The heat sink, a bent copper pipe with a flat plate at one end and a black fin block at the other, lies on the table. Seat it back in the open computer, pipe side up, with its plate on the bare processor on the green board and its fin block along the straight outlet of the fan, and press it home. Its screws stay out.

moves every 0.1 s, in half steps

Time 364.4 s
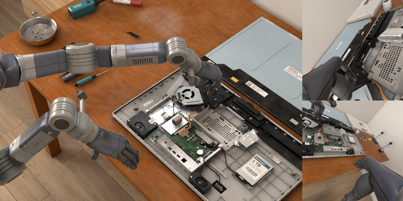C549 R464800456500600500600500493096t515488623i521606624m504606625r487607622l472604602e384804453 L539825538500600500402500480000t521457580i518455623m506457574r490460566l478461560e435779536

L463468450t500499500i500498501
L449482431e472524530
L441494417i499498501e474526522
L437498411e478528512
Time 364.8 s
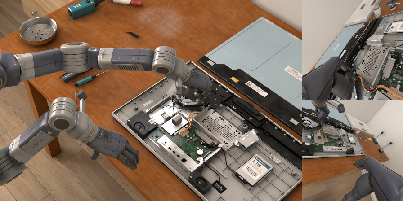C549 R464800456500600500600500493096t515488623i521606624m504606625r487607622l472604602e384804453 L529822525500600501402500480000t521456580i518453624m506457574r490460566l478461560e429784542

L439500411e486526504
L447500421i500499500
L455500433
L465498448
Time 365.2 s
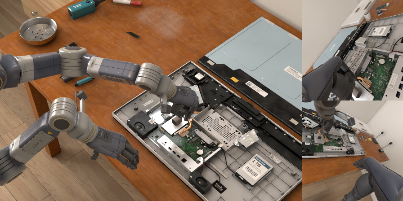C549 R464800456500600500600500493096t515488623i521606624m504606625r487607622l472604602e384804453 L518822508500600501402500480000t521456580i518454624m506457574r490460566l478461560e426789543

L473500462
L486498480i500498501
L494498492
hold
hold
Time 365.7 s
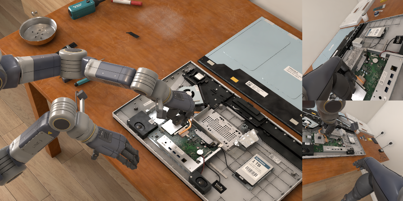C549 R464800456500600500600500493096t515488623i521606624m504606625r487607622l472604602e384804453 L514822503500600501402500480000t521456580i518452625m506457574r490460566l478461560e426790542

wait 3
L500498498
hold
hold
L498498500
hold
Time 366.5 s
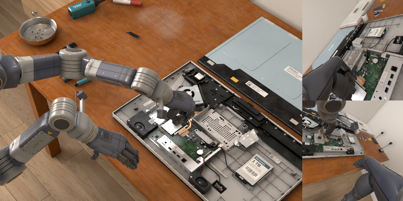C549 R464800456500600500600500493096t515488623i521606624m504606625r487607622l472604602e384804453 L515822503500600501402500480000t521456580i518452625m506457574r490460566l478461560e426790542

L498506500
L496520500
L496530500
L498530500
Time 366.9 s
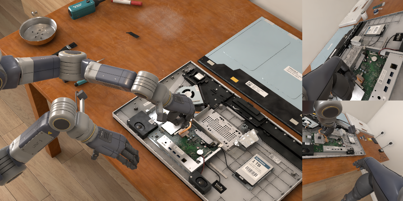C549 R464800456500600500600500493096t515488623i521606624m504606625r487607622l472604602e384804453 L515826503500600500402500480000t521456580i518452625m506457574r490460566l478461560e425792542

L498526502e494508500
L498520500e496504502
L498512498
L498510498
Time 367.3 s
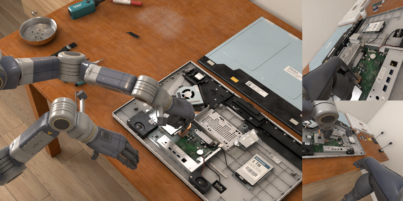C549 R464800456500600500600500493096t515488623i521606624m504606625r487607622l472604602e384804453 L515831504500600501402500480000t521456580i518452625m506457574r490460566l478461560e424794542

L498508498
L496510498
L496514498i499499500
L496518498i499498501
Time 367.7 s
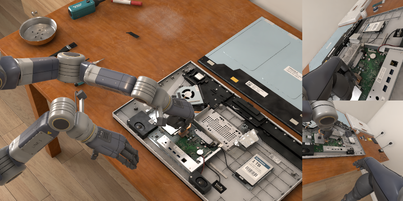C549 R463800456500600500600500493096t515488623i521606624m504606625r487607622l472604602e384804453 L515831504501600500402501480000t521456580i518455624m506457574r490460566l478461560e424794542

L496518498
Li499497501
Li499495502
Li499496501
Li499494502
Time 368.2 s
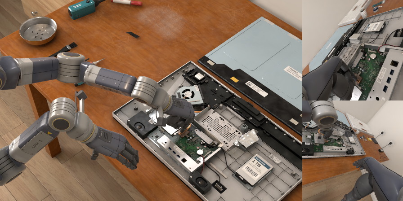C549 R463800455500600500600500493096t515488623i521606624m504606625r487607622l472604602e384804453 L515832504501600500402501480000t521456580i518456623m506457574r490460566l478461560e424795541

L496508498i499495502
L494494498
L492472498i499493502
L490446498
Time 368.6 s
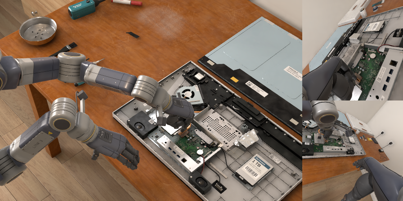C549 R464801456500600500600500493096t515488623i521606624m504606625r487607622l472604602e384804453 L514829504500600500402500480000t521456580i517451625m506457574r490460566l478461560e424794542

L484424498i499500500e510466512
L476410496i500503499e510460514
L472410496e508464514
L470420496500500500500e506470512
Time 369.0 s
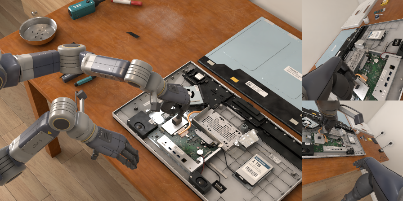C549 R464800456500600500600500493096t515488623i521606624m504606625r487607622l472604602e384804453 L510812503500600500402500480000t521456580i517452625m506457574r490460566l478461560e426787545

L472436498e504474510
L476448498i500501500
L482466498
Li500501500
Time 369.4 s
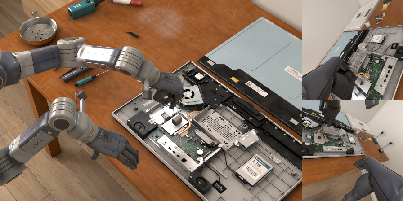C549 R464800456500600500600500493096t515488623i521606624m504606625r487607622l472604602e384804453 L505800503500600500402500480000t521456580i517452625m506457574r490460566l478461560e426782547

L496496498i500499500
Li500499500
Li500499500
Lt500500502i499495502m500500501
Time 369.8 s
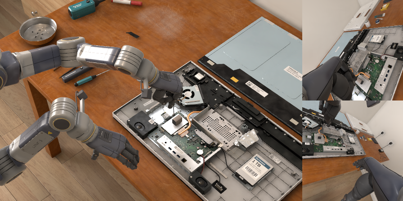C549 R464800456500600500600500493096t515488623i521606624m504606625r487607622l472604602e384804453 L505800503500600500402500480000t521456580i518454624m506457574r490460566l478461560e426782547

Lt499502517i499486504m500499510r500501505l500501501
Lt497519538i497461504m499487533r499498526l500503514
Lt495542541i503450500m498458547r498472551l499490538
Lt495552526i503461498m498445540r497443550l494457546
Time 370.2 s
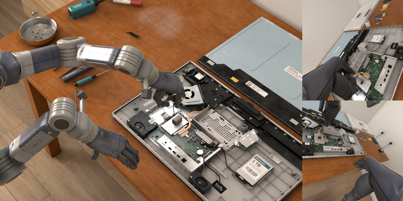C549 R464800456500600500600500493096t515488623i521606624m504606625r487607622l472604602e384804453 L505800503500600500402500480023t518471616i516422629m505445607r489458594l478464576e426782547

Lt497540507i502476496m499456518r499442529l494435528
Lt499518499i503487497m500478503r499458505l496445505
Lt500507498i502488497m500487499l499475495
Lr500491498l500491496
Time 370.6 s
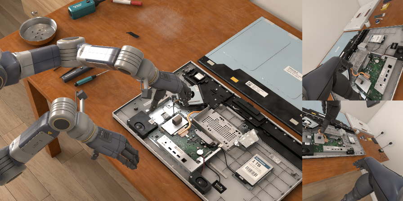C549 R464800456500600500600500493096t515488623i521606624m504606625r487607622l472604602e384804453 L505800503500600500402500480096t515510624i520399626m504400626r487397622l472399604e426782547

hold
Lr500498500
hold
hold
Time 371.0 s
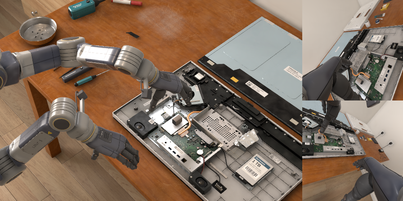C549 R464800456500600500600500493096t515488623i521606624m504606625r487607622l472604602e384804453 L505800503500600500402500480096t515512623i521394624m504394625r487393621l472398603e426782547

hold
hold
hold
hold
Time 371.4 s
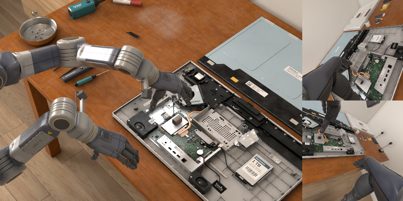C549 R464800456500600500600500493096t515488623i521606624m504606625r487607622l472604602e384804453 L505800503500600500402500480096t515512623i521394624m504394625r487393622l472397603e426782547

hold
hold
hold
hold
hold
hold
hold
hold
hold
hold
hold
hold
hold
hold
Ll500498499
done
